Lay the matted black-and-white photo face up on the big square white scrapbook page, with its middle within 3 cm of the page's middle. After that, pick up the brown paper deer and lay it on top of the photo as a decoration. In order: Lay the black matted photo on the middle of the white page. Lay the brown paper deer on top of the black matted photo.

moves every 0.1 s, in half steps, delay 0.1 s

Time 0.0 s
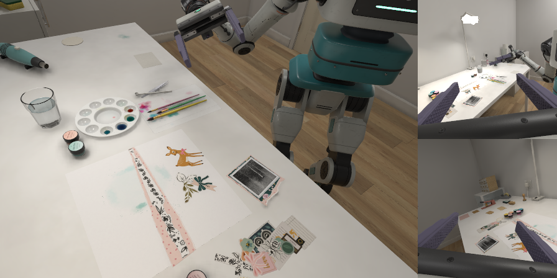C545 R512572392522507403411543483128e545611495 L633554349404507526526495596128e719597385

hold
R505504489504504501500
R513510470513508502500
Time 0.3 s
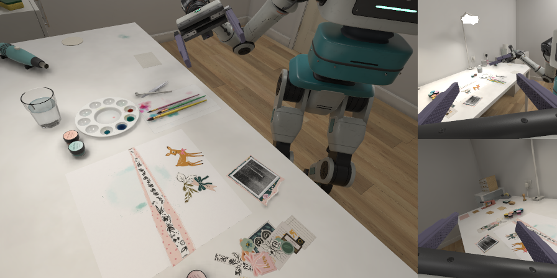C545 R512573391521508403411543484128e545611495 L633554349404507526526495596128e719597385

R523516453521514505500
R530524443527518507500
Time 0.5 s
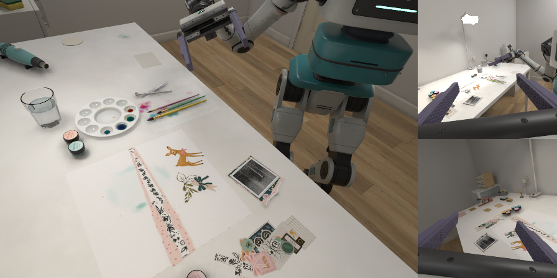C545 R515574385516517403410543492128e542609497 L633554349404507526526495596128e719597385

R533528438530518506500
R533532438530520506500
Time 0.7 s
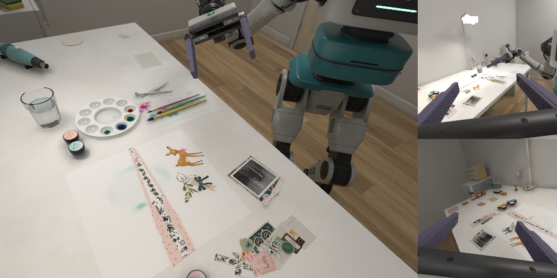C545 R519577378509528404409541503128e536605497 L633554349404507526526495596128e719597385

R533534438530520506500e421466460
R533536438530520506500
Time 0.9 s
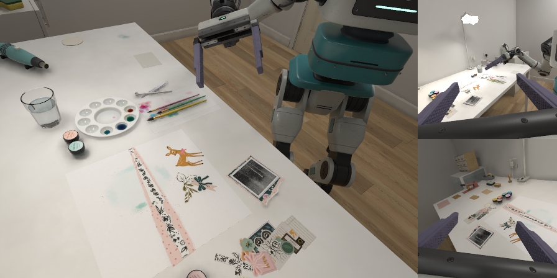C545 R522581371501539408409538515128e527601493 L633554349404507526526495596128e719597385

R530536443528520505500
R528534449525518505500
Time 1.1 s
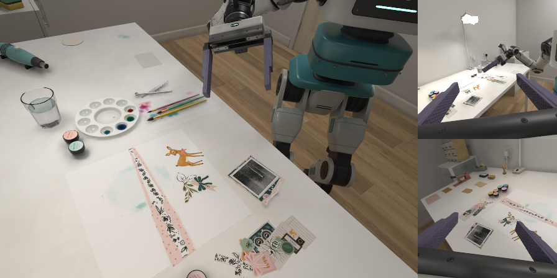C545 R526585365493549413409534526128e517595484 L633554348404507526526495596128e719597385

R525534454524516504500e415410412
R517532465521514505500e434410423
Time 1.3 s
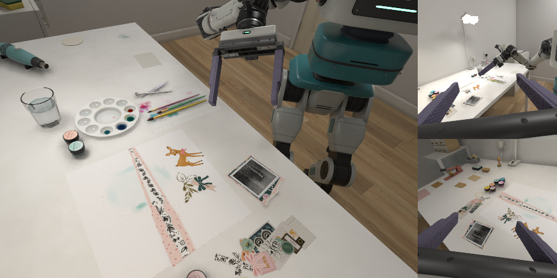C545 R529589359487556418411529534128e507585474 L633554349404507526526495596128e719597385

R514526473517512504500e459432430
R509524477516510501500e481468429
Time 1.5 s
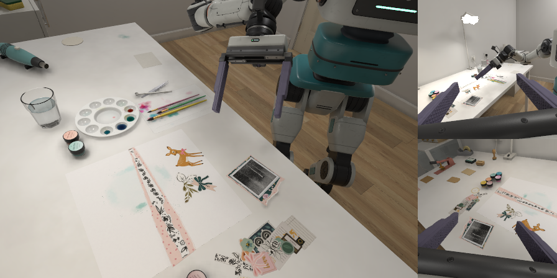C545 R530592356482561423412525541128e502578466 L633554349404507526526495596128e719597385

R508530474518510503500e507514417
R518542464522514503500e534550387
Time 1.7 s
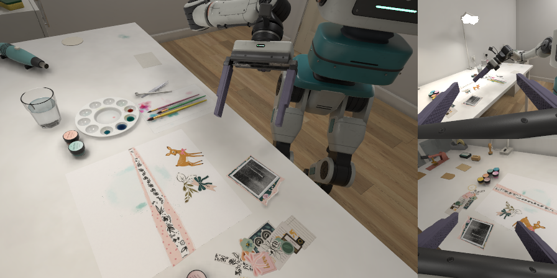C545 R531595354478566428414521546128e503579457 L633554349404507526526495596128e719597385

R528550456528518505500e552554366
R531558456530518506500e552526373
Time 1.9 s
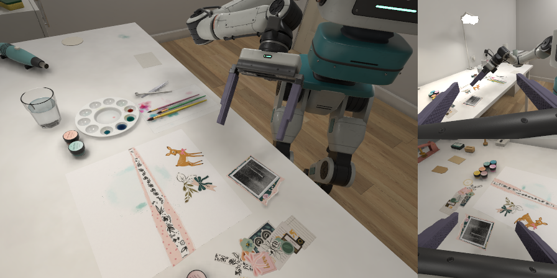C545 R534601349472572437417515554128e508585442 L633554349404507526526495596128e719597385

R527560461529518508500e543500396
R523560467523514506500e531488424
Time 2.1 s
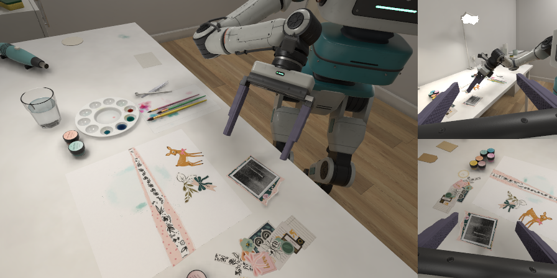C545 R537608344465578448421505561128e513585430 L633554349404507526526495596128e719597385

R519558472515510503500e520484450
R512550479507506500500e507486476
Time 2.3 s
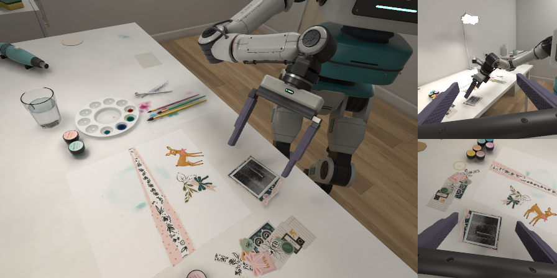C545 R539614341462581455424500565128e516584423 L633554348404507526526495596128e719597385

R510536485e498490492
R505520493e496494499
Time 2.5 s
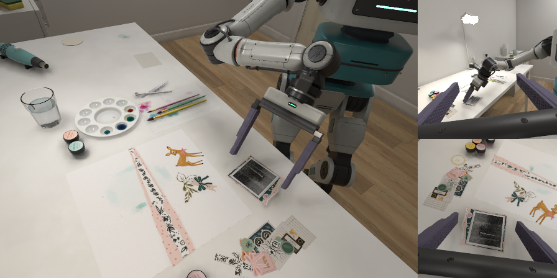C545 R540618339461581456424499565128e516582422 L633554349404507526526495596128e719597385

R501506498
hold
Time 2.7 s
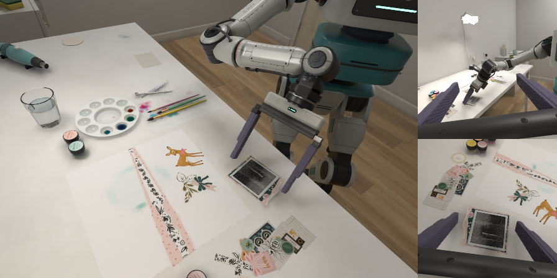C545 R540619339461581456424500565128e516582422 L633554349404507526526495596128e719597385

hold
R495508497500498500500
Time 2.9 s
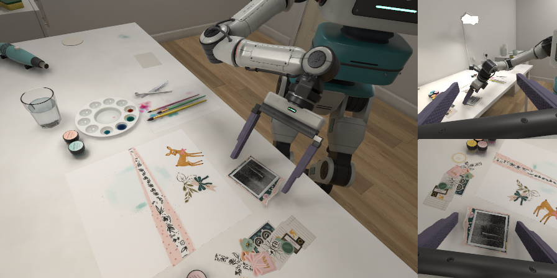C545 R540619339462581456424500565128e516582422 L633554349404507526526495596128e719597385

R492516494e491492506
R493522495e491490506
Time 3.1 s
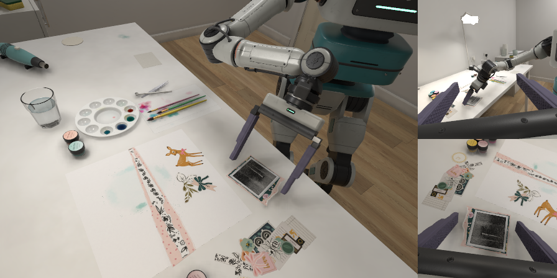C545 R539621338462581455424500565128e515581423 L633554349404507526526495596128e719597385

R497522498e494494505
R500518500500498500500
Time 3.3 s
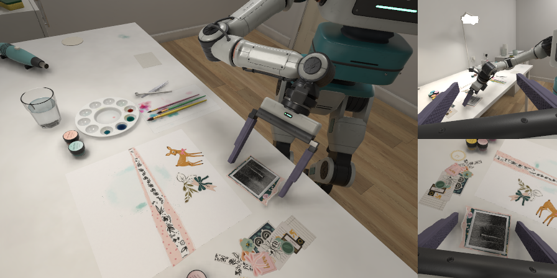C545 R539623338462581455424500565128e514581423 L633554349404507526526495596128e719597385

R500510500
R502506501
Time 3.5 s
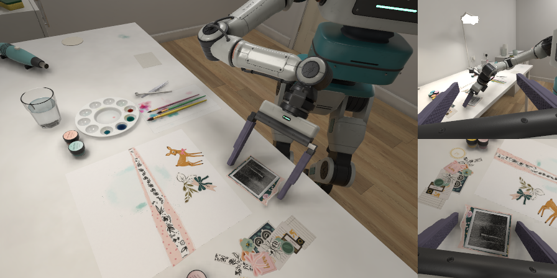C545 R539624338462581455423500564128e514581424 L633554349404507526526495596128e719597385

hold
hold
R502506501501500498484
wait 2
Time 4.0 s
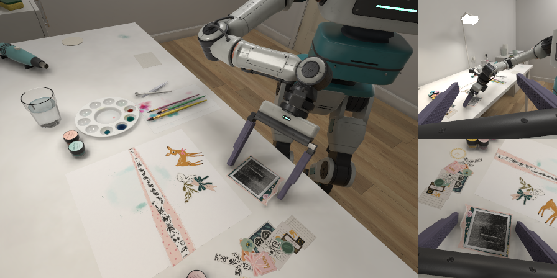C545 R539624338462581455423500564128e514581424 L633554349404507526526495596128e719597385

hold
hold
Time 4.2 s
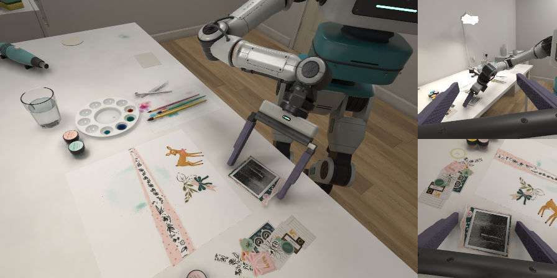C545 R539624338462581455423500564115e514581424 L633554349404507526526495596128e719597385

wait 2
R500500500501500498496
R500492500
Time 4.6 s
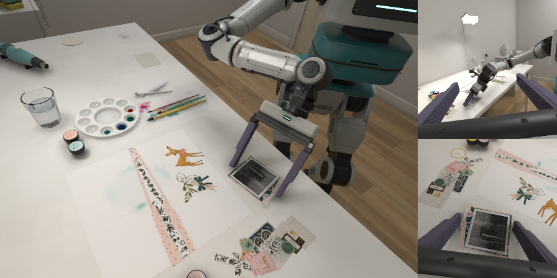C545 R539624338462581455423500564115e514581424 L633554349404507526526495596128e719597385

R500480500
R500470500
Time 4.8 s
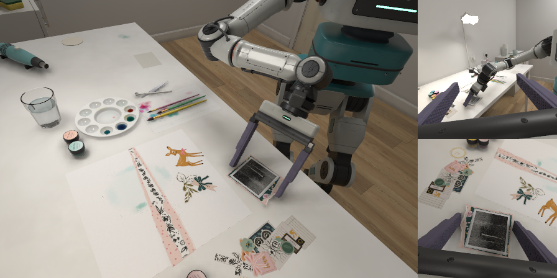C545 R539623338463581455423500564115e514580423 L633554348404507526526495596128e719597385

R500466500
R500468500
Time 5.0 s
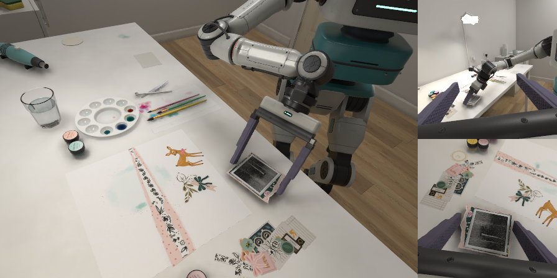C545 R539620338463581455423500564115e514579422 L633554349404507526526495596128e719597385

R500480500
hold
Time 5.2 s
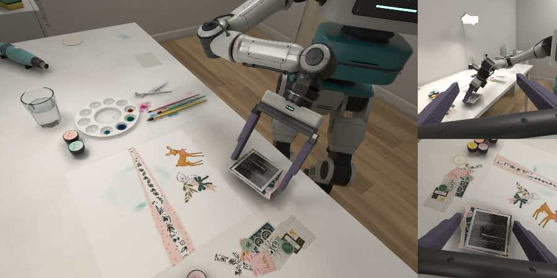C545 R539616338463581455423500564115e514578422 L633554349404507526526495596128e719597385

hold
R483496496500502500500
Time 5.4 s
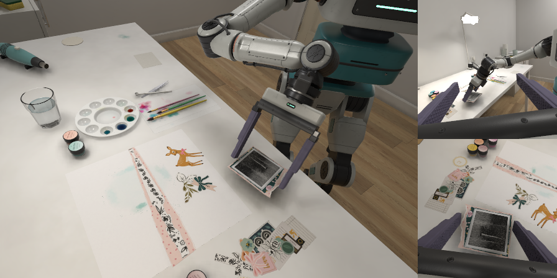C545 R539616338463581455423500564115e514578422 L633554349404507526526495596128e719597385

R466492493500504500500
R446488490500506500500
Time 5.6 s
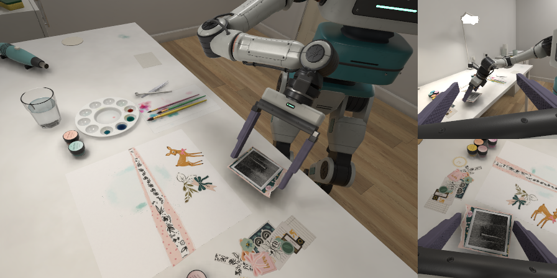C545 R536615337462581456424500565115e513577423 L633554349404507526526495596128e719597385

R433488485499508502500
R420490481500510500500
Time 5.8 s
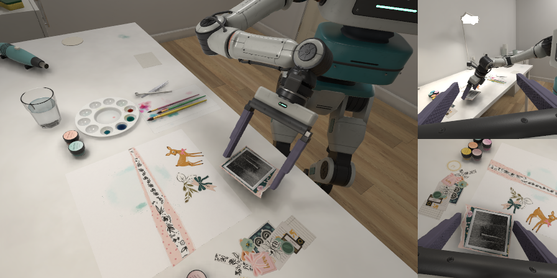C545 R530614336461581457426500567115e511575424 L633554349404507526526495596128e719597385

R409492481500512500500
R402494480499512502500
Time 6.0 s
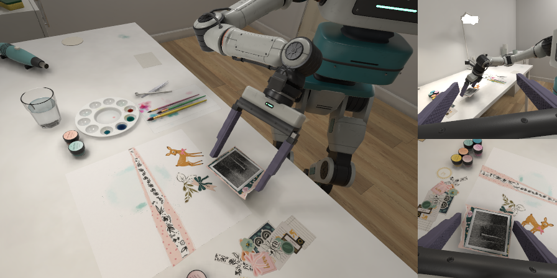C545 R520613334460582459428500570115e510574425 L633554349404507526526495596128e719597385

R400500479499512502500
R401506478498512499500
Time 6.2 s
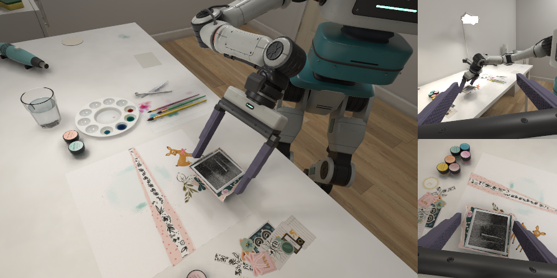C545 R509613332457581461432500573115e509572426 L633554349404507526526495596128e719597385

R403510479497512501500
R409516481499510502500
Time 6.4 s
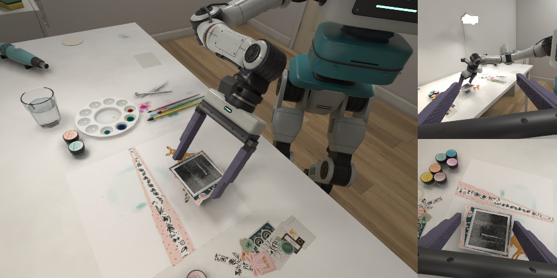C545 R498614330456582462435500576115e508572426 L633554349404507526526495596128e719597385

R419524483499510502500
R439532487
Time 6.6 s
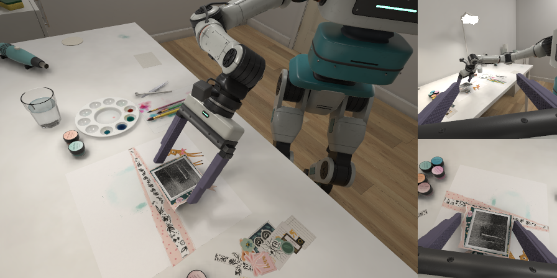C545 R488616328454581464438500579115e509572425 L633554349404507526526495596128e719597385

R458534490
R475530495
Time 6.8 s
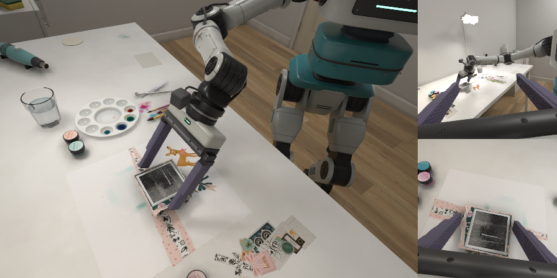C545 R482619326454581465440500580115e509572425 L633554349404507526526495596128e719597385

R488522496500500500510
R496512499502500501509
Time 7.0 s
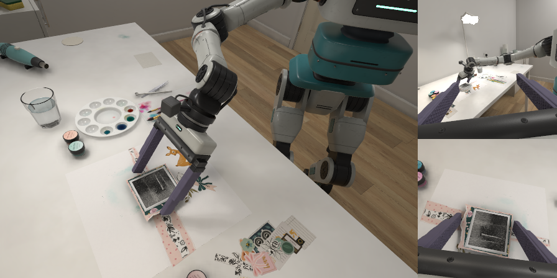C545 R480623326454581465440500580115e510573425 L633554349404507526526495596128e719597385

hold
R500500500500500500500
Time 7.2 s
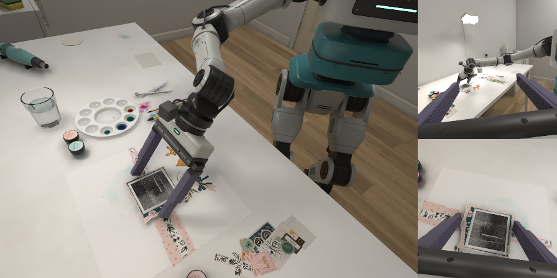C545 R479624326453581465440500580124e510573425 L633554349404507526526495596128e719597385

hold
hold
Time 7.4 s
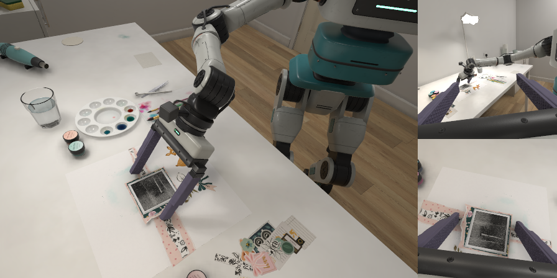C545 R479624326453581465440500580124e510573425 L633554349404507526526495596128e719597385

hold
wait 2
R502488501
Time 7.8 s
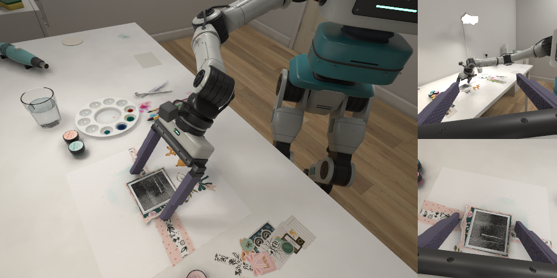C545 R479624326453581465440500580124e510573425 L633554349404507526526495596128e719597385

R504474505500500500484
R509464518500506500500
